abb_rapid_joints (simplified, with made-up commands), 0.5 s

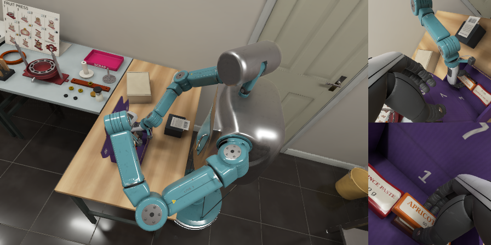R joints 59 17 -94 84 17 -67 87, 490 -40 35, 0 0 -100, 100 0 0, 34, tips 15 20 125, 22 69 126, 4 69 125. L joints 71 44 -47 108 94 -82 -43, 457 140 363, 26 -3 -97, 9 100 0, 35, tips 15 -22 124, 22 -72 125, 4 -72 125. Torso joints 378. Base. Camera 247 605 1070, -2 -63 -77, -97 -18 16
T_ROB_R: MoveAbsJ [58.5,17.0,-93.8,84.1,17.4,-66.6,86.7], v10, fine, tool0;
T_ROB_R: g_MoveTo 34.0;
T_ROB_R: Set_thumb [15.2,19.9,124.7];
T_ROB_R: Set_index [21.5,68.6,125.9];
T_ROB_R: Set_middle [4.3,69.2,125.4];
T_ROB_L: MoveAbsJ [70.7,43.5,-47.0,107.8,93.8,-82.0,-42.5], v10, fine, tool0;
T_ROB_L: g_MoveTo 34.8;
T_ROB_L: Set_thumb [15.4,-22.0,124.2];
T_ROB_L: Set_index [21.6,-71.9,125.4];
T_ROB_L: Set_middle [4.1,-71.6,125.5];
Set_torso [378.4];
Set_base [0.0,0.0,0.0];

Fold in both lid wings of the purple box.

T_ROB_R: MoveAbsJ [58.5,17.1,-93.8,84.1,17.3,-66.6,86.8], v10, fine, tool0;
T_ROB_R: g_MoveTo 56.8;
T_ROB_R: Set_thumb [15.0,8.2,124.8];
T_ROB_R: Set_index [21.4,83.5,126.0];
T_ROB_R: Set_middle [4.3,82.7,125.5];
T_ROB_L: g_MoveTo 34.6;
T_ROB_L: Set_thumb [15.1,-22.0,124.9];
T_ROB_L: Set_index [22.1,-71.9,125.6];
T_ROB_L: Set_middle [4.2,-71.0,124.7];
